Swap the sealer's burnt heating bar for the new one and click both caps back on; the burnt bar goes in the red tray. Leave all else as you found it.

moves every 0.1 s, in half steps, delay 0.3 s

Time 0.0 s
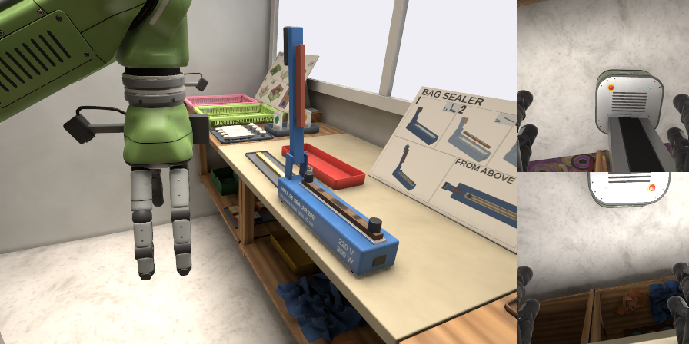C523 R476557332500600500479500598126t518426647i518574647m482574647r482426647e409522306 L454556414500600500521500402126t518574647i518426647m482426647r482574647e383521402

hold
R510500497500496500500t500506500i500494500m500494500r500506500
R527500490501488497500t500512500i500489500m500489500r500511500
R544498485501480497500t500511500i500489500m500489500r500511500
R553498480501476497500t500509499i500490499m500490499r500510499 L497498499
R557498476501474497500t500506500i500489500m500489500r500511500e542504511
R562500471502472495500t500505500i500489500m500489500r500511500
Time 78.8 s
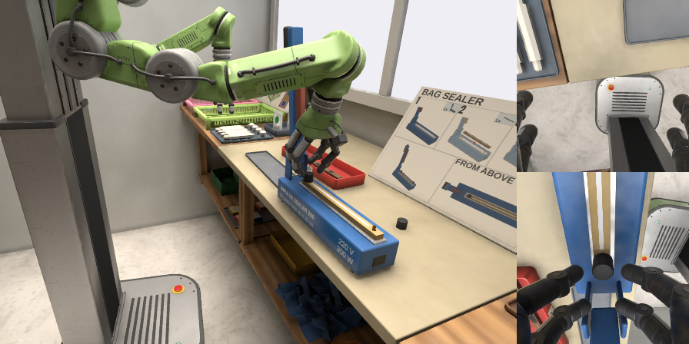C523 R532570421489595528408500462035t518475646i518525646m482521646r482479646e463520408 L473556518500600500523500403126t518574647i518426647m482426647r482574647e402521505

R561498474500558500500
R557500476500562500500e524512489
R552500479499564498500e519508492
R549502478499564498500
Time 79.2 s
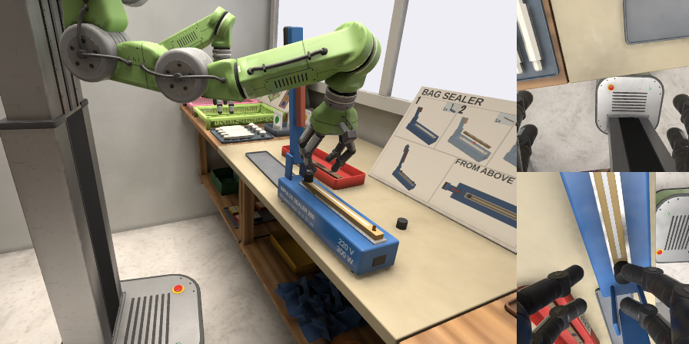C523 R540567417494595529402500480034t518475647i518525646m482525646r482476647e469521406 L472556518500600500523500403126t518574647i518426647m482426647r482574647e402522505

R549502478499564498500
R549504481499564498500
R548506483499562498500
R546508484499558498500
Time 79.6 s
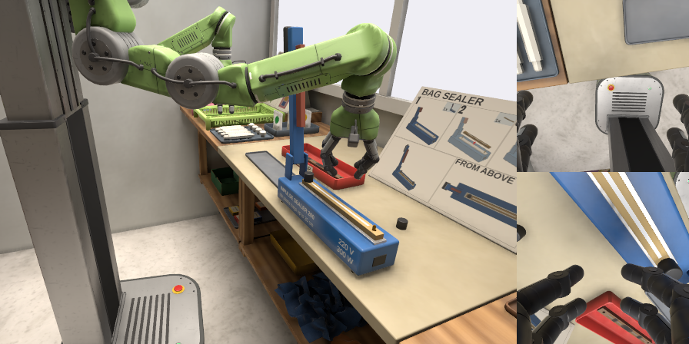C523 R552568412506596529403499523034t518475647i518525646m482525647r482475647e474523404 L473556518500600500523500403126t518574647i518426647m482426647r482574647e402522505

R544510485499556498500
R544516485499558498500
R544524485499562498500
R547532486499562498500
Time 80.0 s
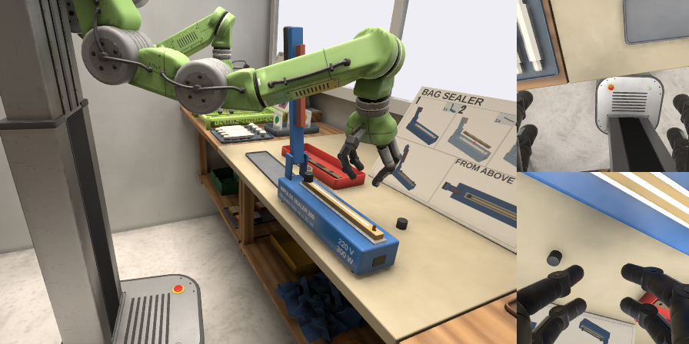C523 R564569407519596522426499567034t518475647i518525646m482525647r482475647e478525404 L473556518500600500523500403126t518574647i518426647m482426647r482574647e402522505

R550536487499562498500
R549538489499556498500
R543538491499548498500
R532532492499534498500
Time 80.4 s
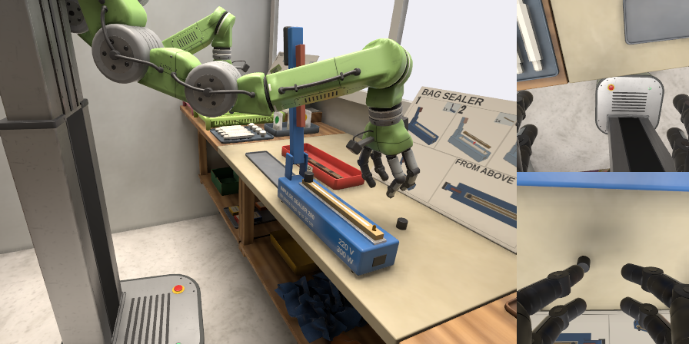C523 R574574403526596512460499592034t518475647i518525646m482525647r482475647e482526404 L473556518500600500523500403126t518574647i518426647m482426647r482574647e402522505

R520524496499522498500
R508512498499510498500
hold
hold
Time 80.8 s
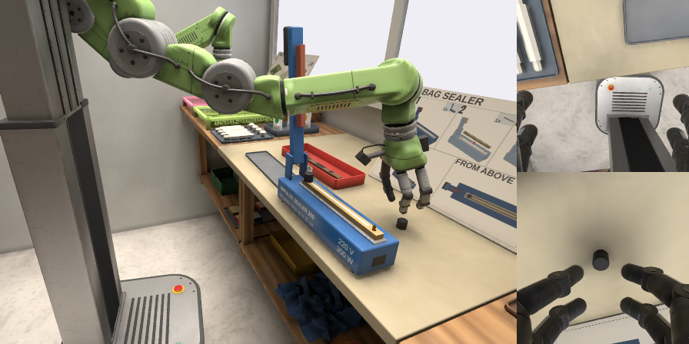C523 R583581401528596503491499600034t518475647i518525646m482525647r482475647e489524405 L473556518500600500523500403126t518574647i518426647m482426647r482574647e402522505

hold
R503512501
R508524502
R508528502
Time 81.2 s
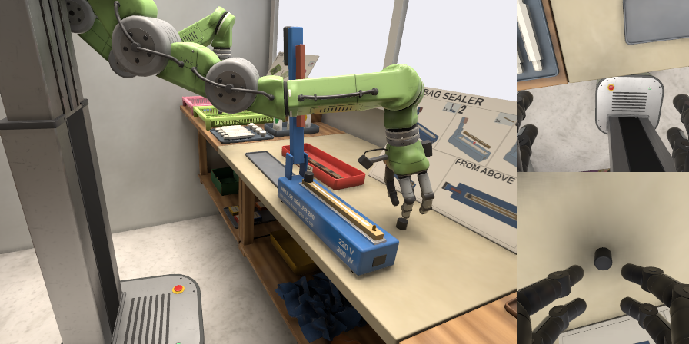C523 R585584400529596501498500600034t518475647i518525646m482525647r482475647e490524406 L473556518500600500523500403126t518574647i518426647m482426647r482574647e402522505

R505524502499500498500
R503520501
R503516501
R503512501
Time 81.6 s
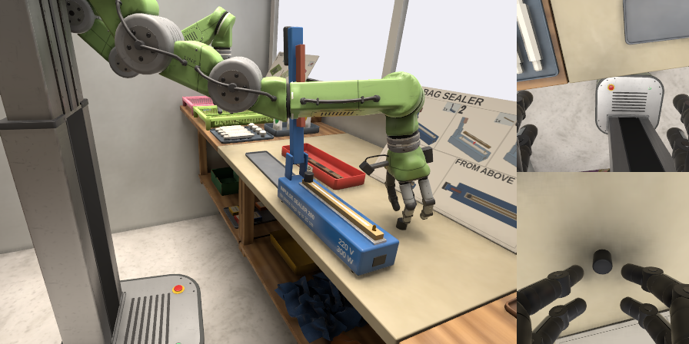C523 R587588401529596501498500600034t518475647i518525646m482525647r482475647e492523406 L473556518500600500523500403126t518574647i518426647m482426647r482574647e402522505

R502510499
R500506500
hold
hold
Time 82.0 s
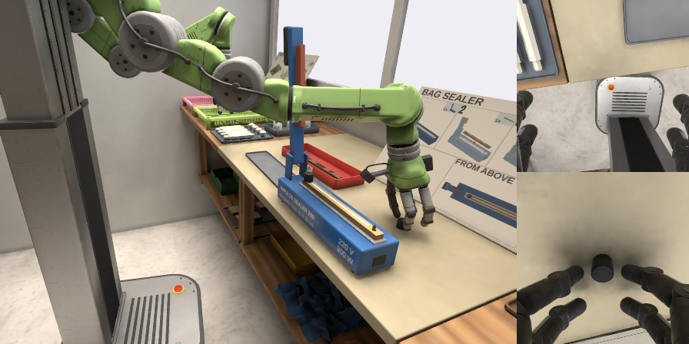C523 R588591401529596501498500600034t518475647i518525646m482525647r482475647e493523406 L473556518500600500523500403126t518574647i518426647m482426647r482574647e402522505

hold
R498498501t500506500i500495500m500495500r500506500
R498500501t500511500i500489500m500489500r500511500
Rt500505499i500493499m500493499r500508498
Rt500516494i500477491m500477491r500523490
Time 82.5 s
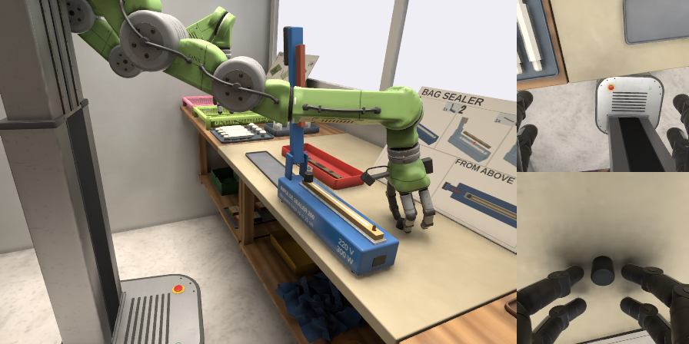C523 R588593401529596501498500600034t518475647i518525646m482525647r482475647e493523406 L473556518500600500523500403126t518574647i518426647m482426647r482574647e402522505

Rt500501500i500501500m500497500r500503500
Rt500510497i500489496m500491497r500509497
Rt500520491i500473488m500482491r500518491
R498494501t500527486i500463479m500471482r500529482
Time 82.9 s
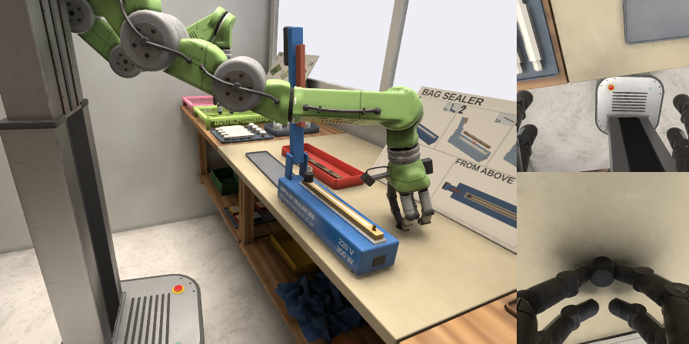C523 R588593401529596501498500600017t518484646i518516645m482508643r482493642e493523406 L473556518500600500523500403126t518574647i518426647m482426647r482574647e402522505

R498484501t500522489i500467483m500478487r500521487
R498474501t500521490i500470486m500481490r500519490
R497468499t500519492i500473488m500484492r500516492
R496470500t500517492i500475489m500486493r500514493
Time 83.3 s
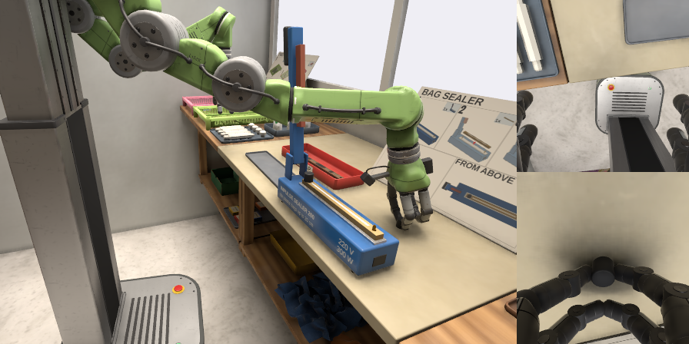C523 R588593401529596501498500600015t518485646i518516645m482505642r482495642e493523406 L473556518500600500523500403126t518574647i518426647m482426647r482574647e402522505

R496482500t500516493i500477490m500488494r500512494
R498492501t500514494i500479491m500490495r500510495
Rt500513495i500481492m500491496r500508496
Rt500512495i500482493m500492496
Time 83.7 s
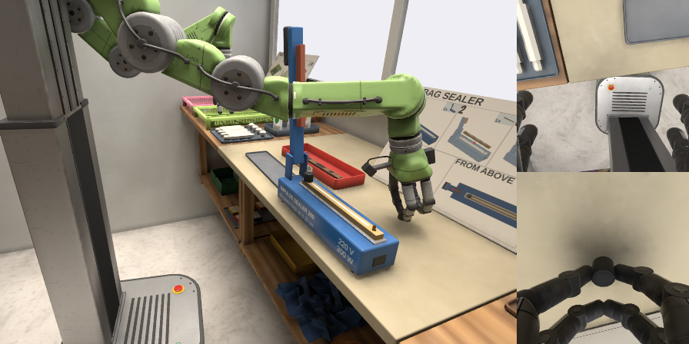C523 R588587401530596501498500600015t518485646i518517646m482506643r482495643e493523406 L473556518500600500523500403126t518574647i518426647m482426647r482574647e402522505

R497496499500498500500t500516493i500478490m500488494r500512494
R488486491500486500500t500526486i500464480m500475484r500525484
R475476479500472500500t500533479i500455469m500466474r500534474
R463470470500456500500t500533480m500466474
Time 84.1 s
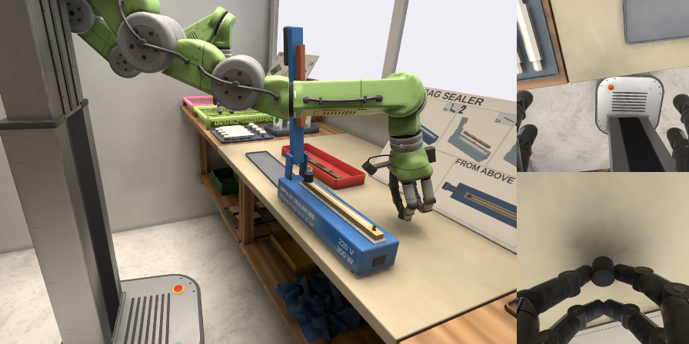C523 R588587401529596501498500600016t518485646i518517646m482506643r482495643e493523406 L473556518500600500523500403126t518574647i518426647m482426647r482574647e402522505

R459468466500444500500t500533480i500454468m500465474r500534474
R461470466500438500500
R465472469500440500500
R466474471499438503500
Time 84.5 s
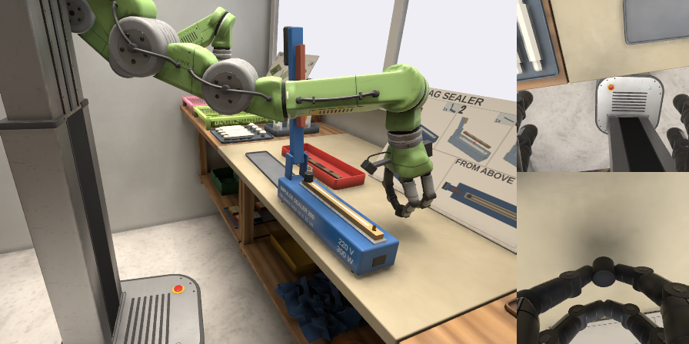C523 R583582396529596507474500597014t518486645i518516646m482505642r482496642e489524403 L473556518500600500523500403126t518574647i518426647m482426647r482574647e402522505

R466474471499436503500
R466472471500434500500
R463472470500432500500
R465474469500432500500
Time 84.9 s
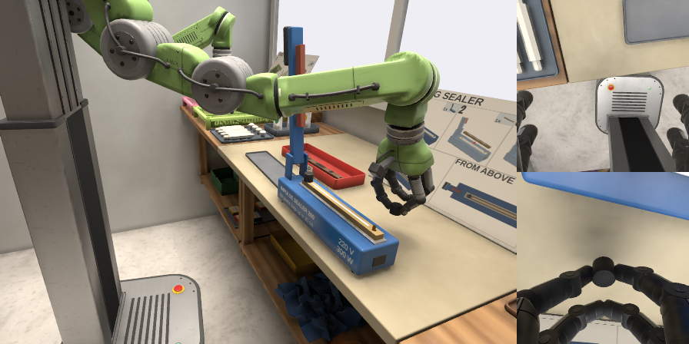C523 R576577390523596519435500576014t518486645i518516646m482505642r482496642e486523397 L473556518500600500523500403126t518574647i518426647m482426647r482574647e402522505

R465474469498434501500
R466472471499434503500e515450478 Le503502501
R463472470499434503500
R463470470500434500500
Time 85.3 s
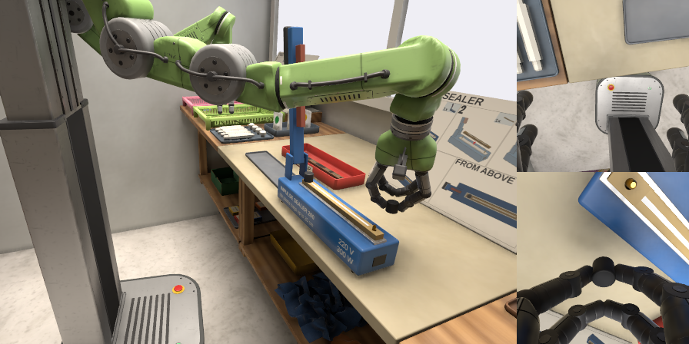C523 R568572384512596527407501538014t518486645i518516646m482505642r482496642e487518392 L473556518500600500523500403126t518574647i518426647m482426647r482574647e402522505

R458474468500436500500
R461472469500442500500e506468485
R464478472499452503500e503480489 Le502502499
R472488479498468501500
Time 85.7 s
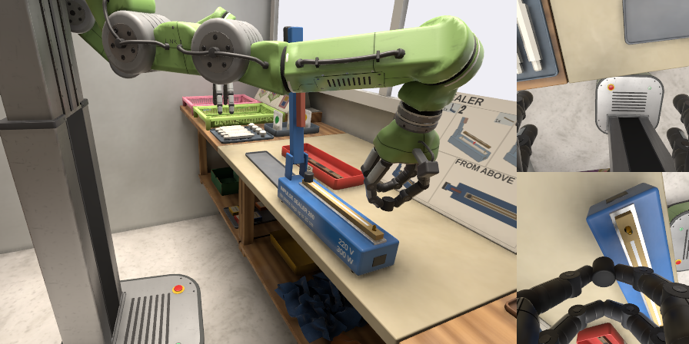C523 R561566377498596529400501492014t518486645i518516646m482505642r482496642e490508388 L473556518500600500523500403126t518574647i518426647m482426647r482574647e402522505

R482500487500482500500
R488510495500492500500
R495512498
hold
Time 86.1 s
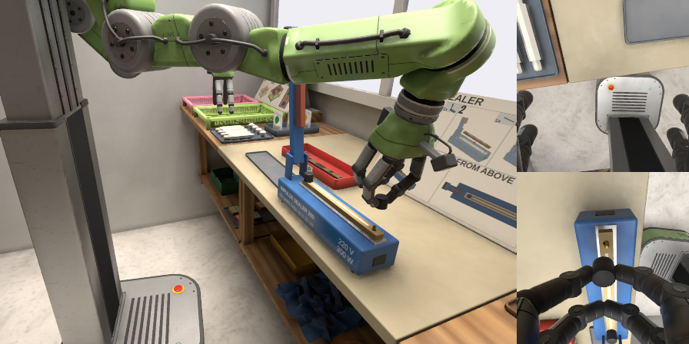C523 R554563372490596527407500463014t518486645i518516646m482505642r482496642e490504385 L473556518500600500523500403126t518574647i518426647m482426647r482574647e402522505

hold
hold
hold
hold
